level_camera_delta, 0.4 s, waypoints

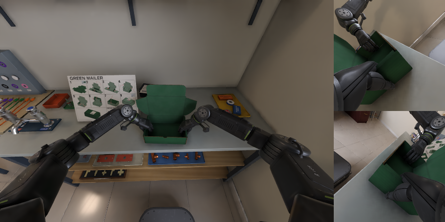R 118 578 383, 12 99 0, -99 12 6, 6, tips 12 43 104, 17 61 104, 4 63 104, -10 61 102, -23 62 91. L -131 580 397, -6 100 3, -100 -6 1, 6, tips 13 -39 105, 18 -57 104, 3 -60 104, -11 -58 102, -24 -72 92. Base. Head 0 45. Camera 595, 0 70 71, 100 0 0

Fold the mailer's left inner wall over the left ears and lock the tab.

R502510500499500499494t501511495i500497500m500500500r500498499l500500500 L495504501497499500494t506462476i499515496m500509498r500505499l501500500 B500500500
